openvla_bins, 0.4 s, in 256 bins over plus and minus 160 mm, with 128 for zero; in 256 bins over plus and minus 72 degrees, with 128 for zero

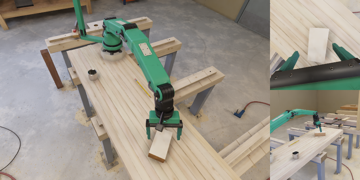R 119 193 671, 7 84 53, -99 1 13, 110. Camera 1333, 4 -66 -75

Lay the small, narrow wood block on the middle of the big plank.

125 146 141 128 128 128 255
